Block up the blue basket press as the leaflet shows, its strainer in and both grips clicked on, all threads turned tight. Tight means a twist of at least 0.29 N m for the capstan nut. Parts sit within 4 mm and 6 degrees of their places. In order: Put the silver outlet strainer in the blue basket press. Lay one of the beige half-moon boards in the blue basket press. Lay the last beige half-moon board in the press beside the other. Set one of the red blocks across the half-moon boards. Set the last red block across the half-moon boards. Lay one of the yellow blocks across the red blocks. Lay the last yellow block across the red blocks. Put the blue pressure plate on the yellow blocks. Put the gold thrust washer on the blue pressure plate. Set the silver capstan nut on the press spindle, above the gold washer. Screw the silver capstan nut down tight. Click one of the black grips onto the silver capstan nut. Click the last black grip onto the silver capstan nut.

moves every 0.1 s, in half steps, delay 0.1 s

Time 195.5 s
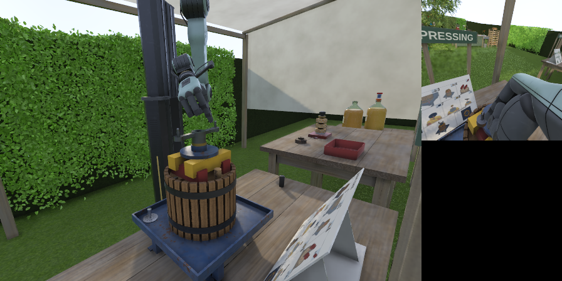C515 R498525419544588483480491402000t527553596i523559650m507552590r487549580e489510538

R498446500
R500462498
R500480500
hold
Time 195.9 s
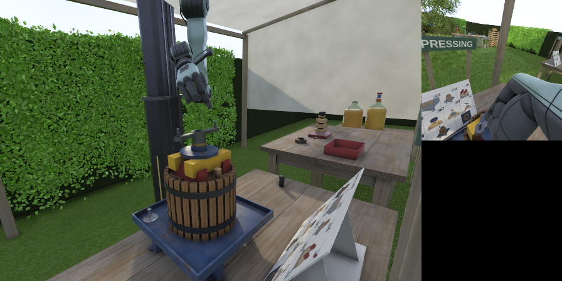C515 R497515419544588483480491402000t527553596i523557649m507552590r487549580e488511533

hold
R500500500
hold
Rt500501508i499510503m500500504
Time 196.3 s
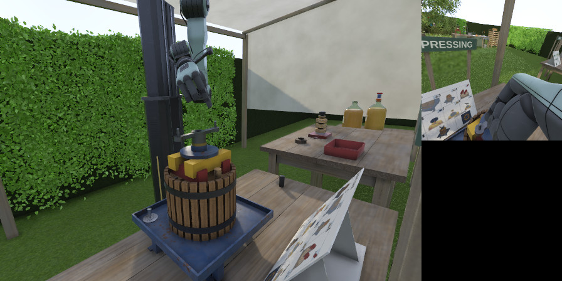C515 R497515419544588483480491402000t527553596i523557649m507552590r487549580e488511533

Rt498492532i499528505m499505525
Rt495465550i501551503m499532550
Rt493438541i505549499m500561552
Rt495445519i505536496m501564531
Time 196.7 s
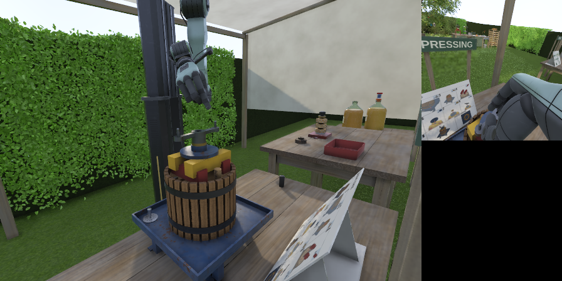C515 R497515419544588483480491402029t523535640i523596654m506568631r487549580e488511533

Rt498467501i504520496m502539508
Rt499488497i505510497m501519500
hold
Ri502502500
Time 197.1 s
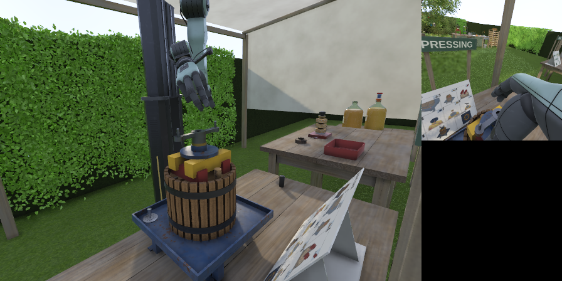C515 R497515419544588483480491402115t520489648i530624649m508623650r487549580e488511533

Rt500501500i500500501m500499500
R517504503t500509501i500492501m500495500
R544510509t500512501i500488501m500492500
R565518515502500500500t500513501i500488500m500490500
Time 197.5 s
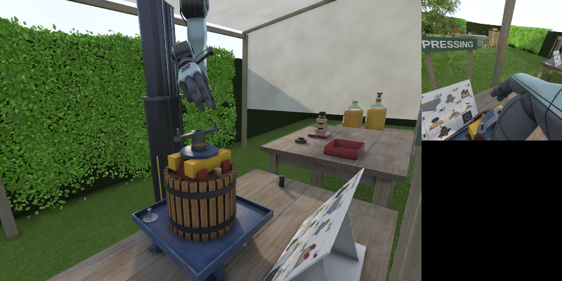C515 R500516419544588483480491402109t519493648i530619650m508622650r487549580e488511533

R576526520504500501500t500511500i500491499m500489500
R578532519507500503500t500511500i500490500m500489500
R574534520509500505500t500511500i500490500m500489500
R572534520509500505500t500511500i500489500m500489500
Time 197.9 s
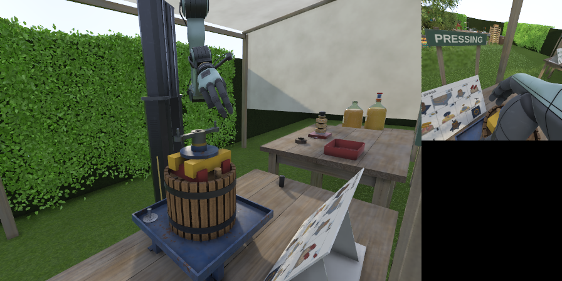C515 R516522424542590486480495402080t519508648i530606650m508608650r487549580e483510539

R572536520511500506500t500510500i500489500m500489500
R573536524512500508500t500503500i500495500m500490500
R573540526512498508500t500502500i500496500m500495500
R574542530512498510500t500501500m500499500
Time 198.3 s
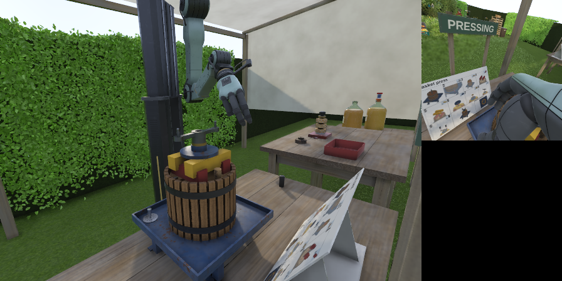C515 R530529428537592493479501402059t519518648i530595650m508596650r487549580e478510536

R575546534510500512500t500498500i501500500m501500500
R574550540510500512500t500501500i500499500m500498500
R572554545508498511500t501515498i499493499m500493498r500500498
R567558550506498509500t500501500i500499500m499500500r500500499
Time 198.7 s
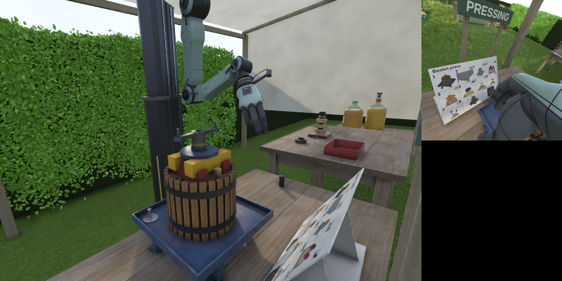C515 R546539437529596500479506402058t519517649i531594650m508594650r487549580e478511528

R560560555506498509500t500499500m500501500r500500501
R555562560503498508500m500502501r500500501
R549564563499498504500
R541566566
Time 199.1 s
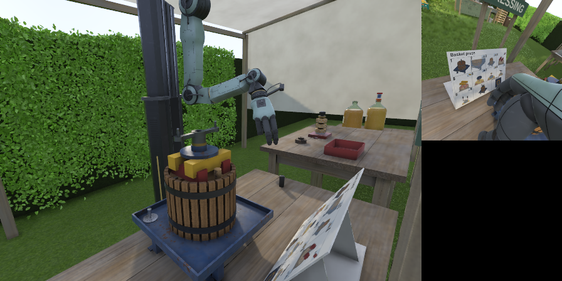C515 R560553449521598503479507402054t519520648i531592650m508593649r487549580e479512524

R536568569498500498500
R532568570495500495500
R528568570495498493500
R522570571494498491500
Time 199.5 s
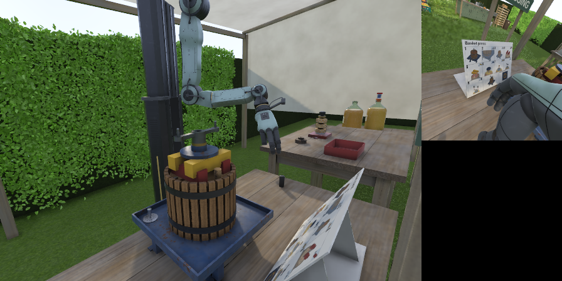C515 R569570466522598499480503402054t519520648i531593650m508592650r487549580e477512522

R520572572494500491500
R518572572496500490500
R518570572498498490500
R517568568499498492500
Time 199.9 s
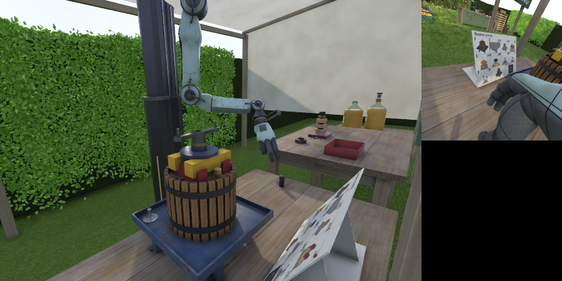C515 R574586481528596494480500402054t519520648i531593650m508592650r487549580e476511520

R516564560499500494500
R516552546
R511538531
R507518515
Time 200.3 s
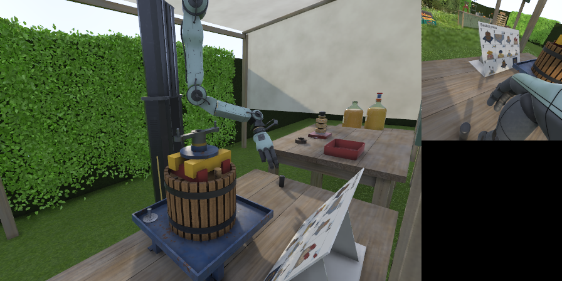C515 R577598493532594492480499402054t519520648i531593650m508592650r487549580e482512519

hold
hold
hold
R512518496
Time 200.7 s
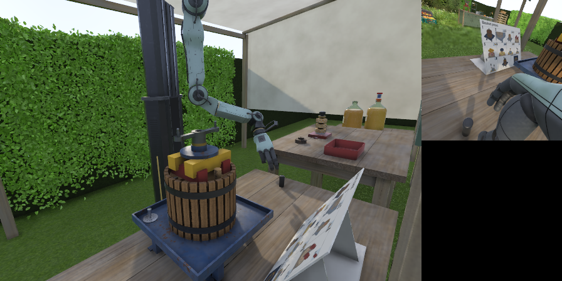C515 R578600494532595493480500402054t519520648i531593650m508592650r487549580e484512519

R524538496
R530548495
R529550493
R527548493
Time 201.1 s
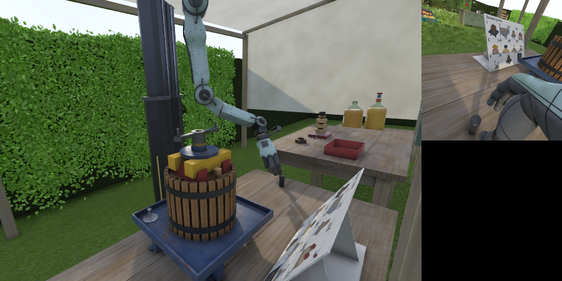C515 R582607494532595493480500402054t519520648i531593650m508592650r487549580e492512520

R526544496t500502500i500499500m500499500
R522534496t500506500i500495500m500495500
R516524497
R508512499i500495500m500495500
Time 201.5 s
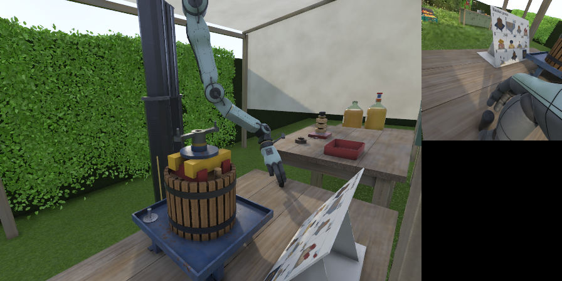C515 R588617493532595493480500402050t520522648i531591650m508591650r487549580e505510521

Rt500502500i500499500m500499500
Rt501510499i499495500m500496499r500500497
Rt500501500i500498500m500498500r500499500
Rt500502500i500496500m500496500r500500501
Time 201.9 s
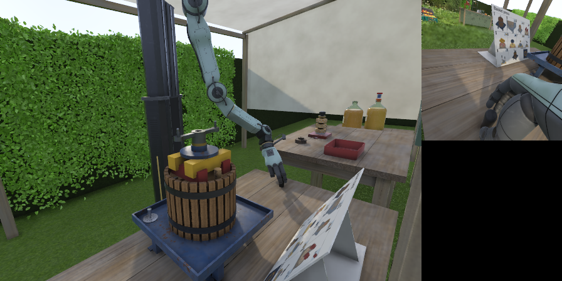C515 R589618492532595493480500402036t520530648i530585650m508585649r487549578e508509521

Rt499501501i500496500m500497501
Ri500496500m500496500
Rt500503500i500496500m500496500
Rt500505500i500496500m500495500
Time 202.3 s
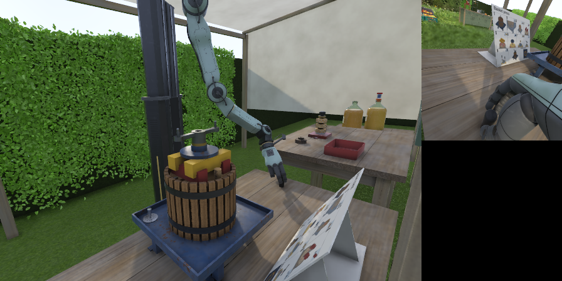C515 R589618492532595493480500402032t519531649i530581650m508582650r487548580e508509521

Ri500496500m500496500
Rt500504500i500495500m500495500
Rt500504500i500495500m500495500
Rt500499500i500495500m500495500
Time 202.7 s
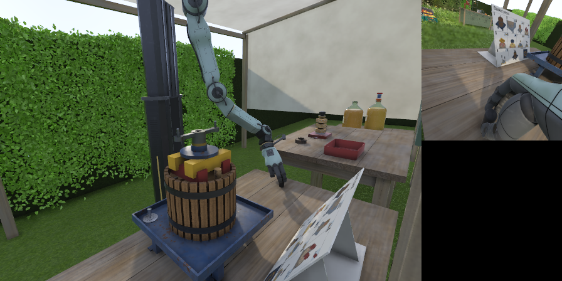C515 R589618492532595493480500402022t520535649i531576650m508576650r487549580e508509521

Rt500506498i500498499m500498499r500500499
Rt501516495i499495498m500495497r500500497
Rt502526492i498491497m500492496r500500496
R500500500t503525492i498489496m500490495
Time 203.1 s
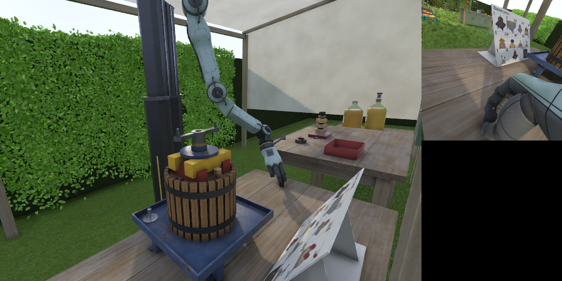C515 R589618492532595493480500402018t519537648i531574650m508574650r487549578e508509521

Ri498488496m499489495r500500496
Ri498487496m499488495
Ri498488496r500500497
Rr500501497
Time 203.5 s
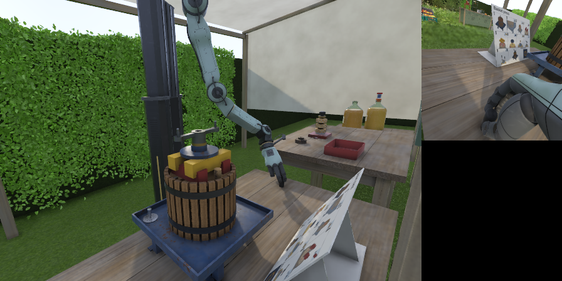C515 R589618492532595493480500402017t520538648i531574650m508574649r487549574e508509521

hold
R497498496r500501497
R485480484
R473460472r500501497
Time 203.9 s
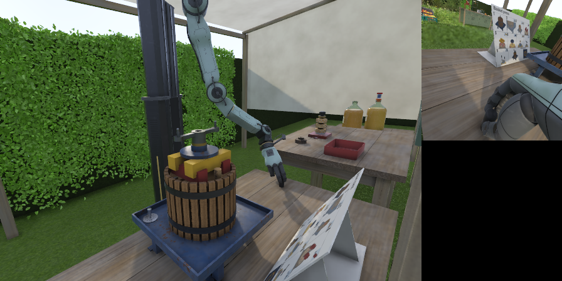C515 R588618492532595493480500402017t520538648i530574650m508574649r487550571e507510521

R465448461
R460444454
R457440450500504498500r500501499
R455434447500512500500
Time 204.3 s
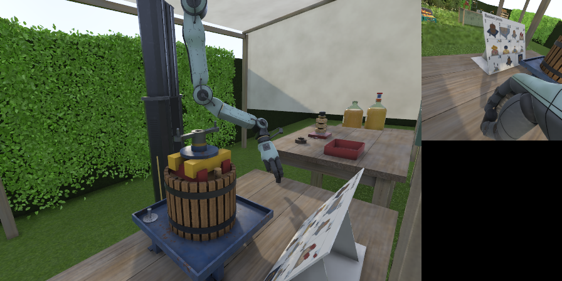C515 R580606483532595494480500402017t520538648i530574650m508574649r487551568e491512519

R454430443498516500500
R454428443498520500500
R452428443498522500500
R454428443498524500500
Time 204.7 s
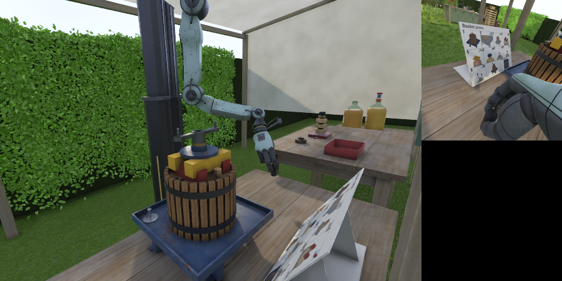C515 R570591470531595490468501405017t520538648i530574650m508574649r487552567e478512520

R456428442498526500500
R456428442498528500500
R458426444498530500500
R458426444498530500500
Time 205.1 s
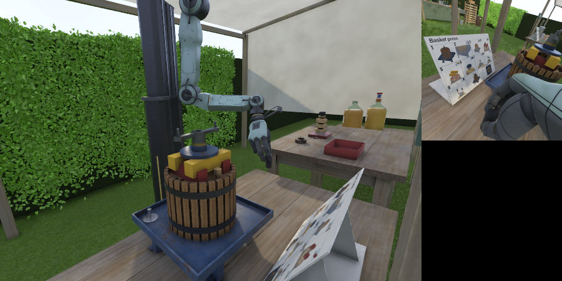C515 R559575458528595484450501414017t520538648i530574650m508574649r487552567e474511523

R458426442498528500500
R458426442498528502500
R456426442498528502500
R456426442498528502500
